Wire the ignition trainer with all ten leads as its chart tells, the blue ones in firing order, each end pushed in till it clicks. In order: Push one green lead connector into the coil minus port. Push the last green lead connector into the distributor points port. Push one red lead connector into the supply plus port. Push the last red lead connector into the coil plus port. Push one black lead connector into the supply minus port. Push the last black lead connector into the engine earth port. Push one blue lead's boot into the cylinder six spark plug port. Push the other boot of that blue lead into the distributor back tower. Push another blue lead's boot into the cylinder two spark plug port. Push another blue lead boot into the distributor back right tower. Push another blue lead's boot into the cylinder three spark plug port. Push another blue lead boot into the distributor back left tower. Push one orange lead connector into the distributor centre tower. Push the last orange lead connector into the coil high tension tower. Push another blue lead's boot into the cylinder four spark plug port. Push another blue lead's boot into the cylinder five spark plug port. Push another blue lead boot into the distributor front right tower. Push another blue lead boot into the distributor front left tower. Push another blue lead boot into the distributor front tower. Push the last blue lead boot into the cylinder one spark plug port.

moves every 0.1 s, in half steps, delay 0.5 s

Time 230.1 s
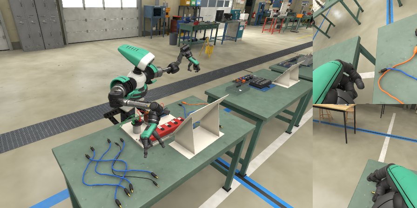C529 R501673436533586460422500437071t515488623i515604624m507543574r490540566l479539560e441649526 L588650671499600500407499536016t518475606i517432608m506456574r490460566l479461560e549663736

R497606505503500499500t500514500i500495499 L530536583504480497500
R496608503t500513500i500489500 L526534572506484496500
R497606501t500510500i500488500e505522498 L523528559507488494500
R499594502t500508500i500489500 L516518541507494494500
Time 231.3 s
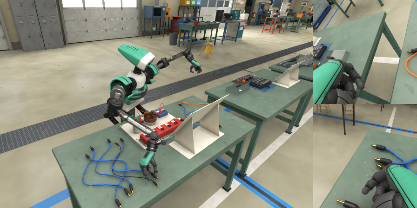C529 R500724438532586460422500437015t515525624i515568626m507543574r490540566l479539560e439664524 L599664701499600500401499511016t518475606i517432608m506456574r490460566l479461560e525658758

Rt500501500i500499500m500500501r500499500l500499500
R502500496t500504499i500496499m500500499r500500499l500500499
R503500493t499495502i499506502m500500501r500500501l500500502
R506500492t501506499i501495499m500500499r500500499l500501500
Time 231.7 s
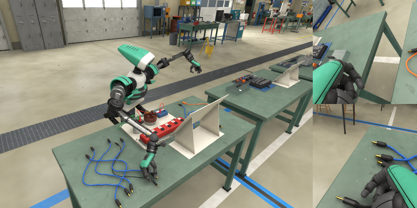C529 R500726438532586460422500437010t515529624i515564625m507543574r490540566l479539559e439664524 L599664701500600500401500510016t518475606i517432608m506456574r490460566l479461560e525658758

R506500492t499496502i499505502m500500501r500500501l500500501
R506500492t500497501
R507500490500502500500
R507500490
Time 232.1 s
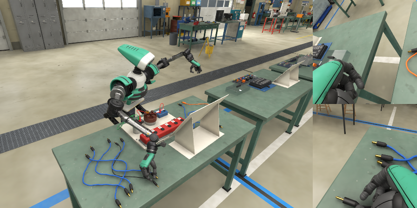C529 R500726437532586460422500437003t516534623i516559624m507543573r490540565l478539558e440664524 L599664701500600500401500510016t518475606i517432608m506456574r490460566l479461560e525658758

R506500492t500499500
R503502493
R504502495
hold
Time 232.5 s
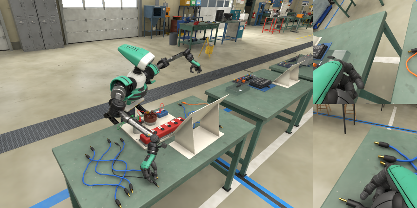C529 R501726435532586460422500437007t515531624i515563626m507543574r490540566l478539559e443665524 L599664701500600500401500510016t518475606i517432608m506456574r490460566l479461560e525658758

R501502498
R498506499
R500508500
R500510500
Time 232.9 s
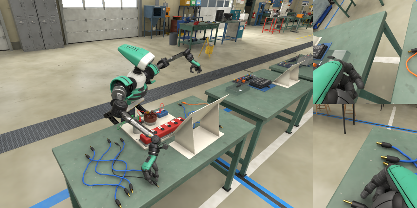C529 R503726434532586460422500438008t515530624i515563626m507544574r490540566l478539559e446665525 L599664701500600500401500510016t518475606i517432608m506456574r490460566l479461560e525658758

R500510500
R500500500i500501500
R500498500
hold
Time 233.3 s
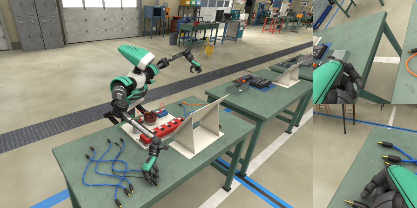C529 R503727433532586460422500438009t515530624i515563626m507544574r490540566l478539559e446666525 L599664701500600500401500510016t518475606i517432608m506456574r490460566l479461560e525658758

hold
hold
hold
hold
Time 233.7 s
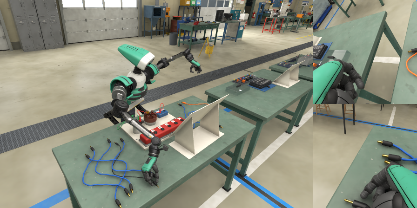C529 R503728433532586460422500438009t515530624i515563626m507544574r490540566l478539559e447666525 L599664701500600500401500510016t518475606i517432608m506456574r490460566l479461560e525658758

R501498503
R507496508
R515496511
R518498513
R517500515t500497500i500503500
R511500510t500492500i500508500
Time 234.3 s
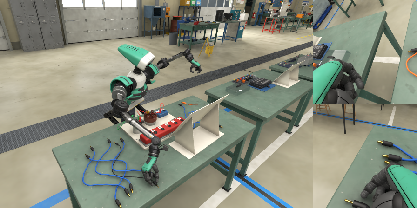C529 R503728433532586460422500438009t515530624i515563626m507544574r490540566l478539559e446666525 L599664701500600500401500510016t518475606i517432608m506456574r490460566l479461560e525658758

R503500504t500487500i500514500
Rt500483500i500518499
Rt500486500i500513500
hold
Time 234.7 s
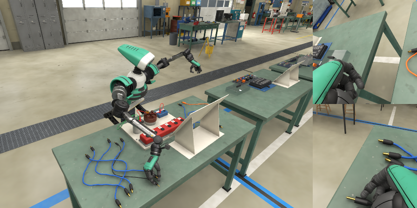C529 R506727436532586460422500438010t515529624i515564626m507544574r490540566l478539559e448666525 L599664701500600500401500510016t518475606i517432608m506456574r490460566l479461560e525658758

hold
Rt500499500
hold
hold
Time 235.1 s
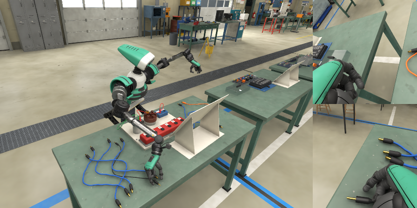C529 R507728437532586460422500438036t515513624i515582625m507544574r490540566l478539559e448666525 L599664701500600500401500510016t518475606i517432608m506456574r490460566l479461560e525658758

hold
Ri500501500
Rt500495501i500506501
Rt500488501i500514500
Rt500482499i500517498
Rt500484498i500514498
Ri500508498
hold
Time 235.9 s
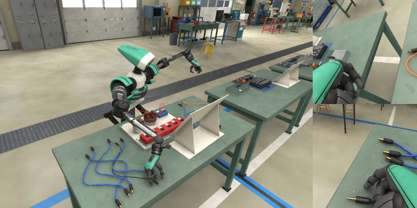C529 R507728436532586460422500438042t515508625i515586626m507544574r490540566l478539559e448666525 L599664701500600500401500510016t518475606i517432608m506456574r490460566l479461560e525658758

hold
hold
hold
hold
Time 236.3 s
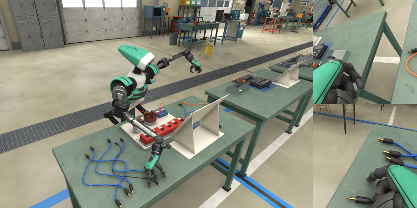C529 R507728436532586460422500438070t515489623i515605624m507544574r490540566l478539559e448666525 L599664701500600500401500510016t518475606i517432608m506456574r490460566l479461560e525658758

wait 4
Rt500509502i500490502
Rt500514501i500484501
Rt500515499i500484497
Rt500511495i500488490
Rt500509489i501489483
Rt501511484i501489486
Rt501510487i501490492
Rt501512492i501490498
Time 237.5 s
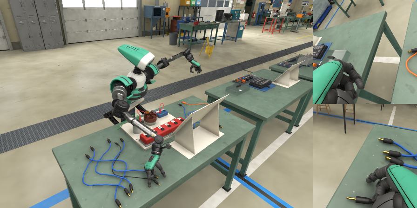C529 R507728436532586460422500438054t515499625i515592625m507544574r490540566l478539559e448666525 L599664701500600500401500510016t518475606i517432608m506456574r490460566l479461560e525658758

Rt501511497i501493500
Rt501511499i501495500
Rt500503500i500499500
Rt500499499i501496498m500500499r500500499l501500499
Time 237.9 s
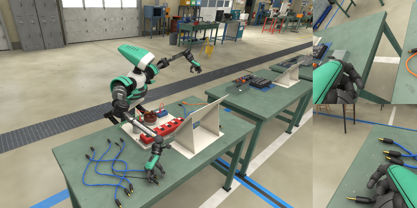C529 R507728436532586460422500438032t516513611i516577608m507544574r490540566l478539559e448666525 L599664701500600500401500510016t518475606i517432608m506456574r490460566l479461560e525658758

Rt500496500i500498500m499500500r500500501l501500500
Rt500502500
Rm500500501r500500501
hold
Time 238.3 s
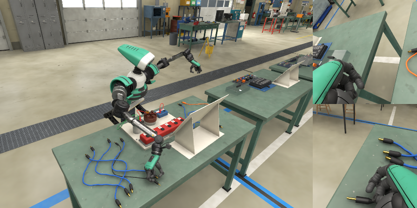C529 R507728436532586460422500438015t517526606i517568607m507544574r490540566l478539559e448666525 L599664701500600500401500510016t518475606i517432608m506456574r490460566l479461560e525658758

Rt501504498i501494498m500500499r500500498l500500499
Rt501500500i500499500m500501500r500500499l500500501
Rt500502500i500498500m500500499l500501500
Rt500499501i500503501m500500501r500500501l500500501
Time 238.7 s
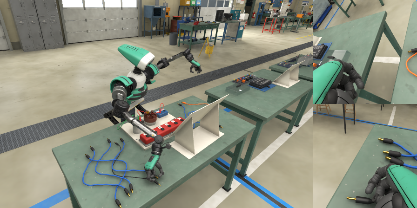C529 R507728436532586460422500438016t517524606i518566607m506543574r490540566l479539559e448666525 L599664701500600500401500510016t518475606i517432608m506456574r490460566l479461560e525658758

Ri500502501
hold
hold
R500500500500498500500
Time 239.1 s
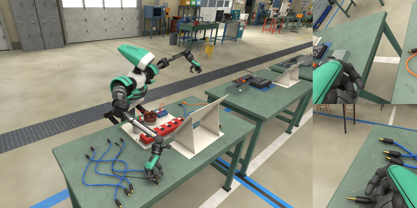C529 R507728436532586460422500438010t518528606i518563607m506544574r490540565l479539559e448666525 L599664701500600500401500510016t518475606i517432608m506456574r490460566l479461560e525658758

R497504496500492500500
R495508496500486500500
R494508495500486500500
R494508495500486500500
R496508494500488500500
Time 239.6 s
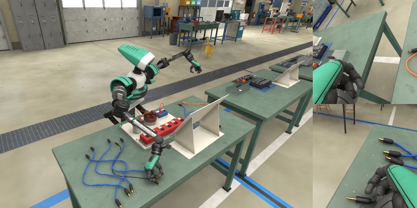C529 R507728436532586460422500438012t518528606i518566608m506544574r490540566l479539560e448666525 L599664701500600500401500510016t518475606i517432608m506456574r490460566l479461560e525658758

R498508495500488500500
R495510496500490500500
R495510497501494498500
R498510499501496498500
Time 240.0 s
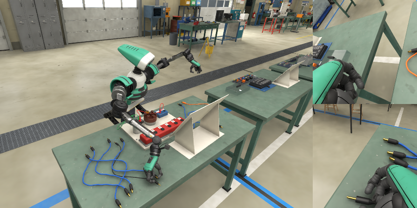C529 R506729435535586463428500431012t518528606i518566608m506544574r490540566l479539560e444667524 L599664701500600500401500510016t518475606i517432608m506456574r490460566l479461560e525658758

R500510500
R500498500
hold
Rt499501500
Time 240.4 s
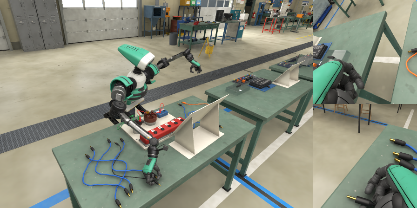C529 R505731434538586466433500425012t518528606i518566608m506544574r490540566l479539560e442667524 L599664701500600500401500510016t518475606i517432608m506456574r490460566l479461560e525658758

hold
hold
Rt499500500
hold
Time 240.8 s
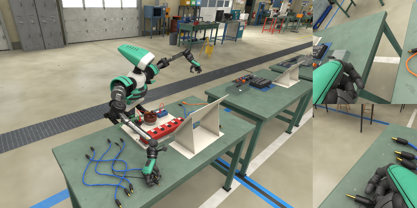C529 R505732435539586467434500425012t518528606i518566608m506544574r490540566l479539560e442667524 L599664701500600500401500510016t518475606i517432608m506456574r490460566l479461560e525658758

hold
R498502499
R498506499
R500508500
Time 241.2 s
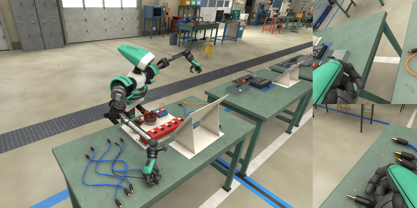C529 R505732435539586467434500425011t518529606i518566608m506544574r490540566l479539560e442667524 L599664701500600500401500510016t518475606i517432608m506456574r490460566l479461560e525658758

R500510500497500501500
R501512498
R501500498500500500500
R500500500
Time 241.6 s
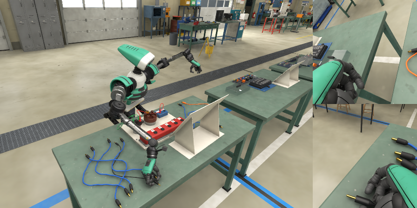C529 R505732434539586467434500425011t517528606i518566608m506544574r490540566l479539560e442668524 L599664701500600500401500510016t518475606i517432608m506456574r490460566l479461560e525658758

hold
hold
hold
Rt499499501l500500499
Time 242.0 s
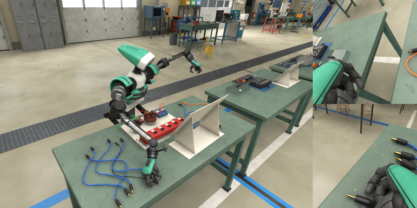C529 R505732434538586466434499425011t518529606i518566608m506544574r490540566l479539560e442668524 L599664701500600500401500510016t518475606i517432608m506456574r490460566l479461560e525658758

hold
R494490504
R489474510
R485464513
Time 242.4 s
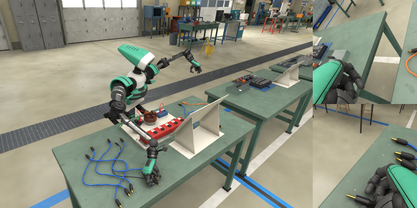C529 R505732434538586466434499425011t517529606i518566608m506544574r490540566l479539560e442668524 L599664701500600500401500510016t518475606i517432608m506456574r490460566l479461560e525658758

R488464512l500500501
R492478507t501500500
Rt501501499
hold
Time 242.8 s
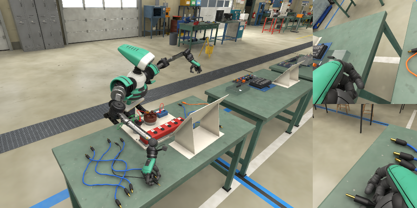C529 R504730435538586466434500425012t517528607i518566608m506544574r490540566l479539559e439667524 L599664701500600500401500510016t518475606i517432608m506456574r490460566l479461560e525658758

hold
R498474499t500498500i499502500
R498446499t500497500i499503500
R499420502
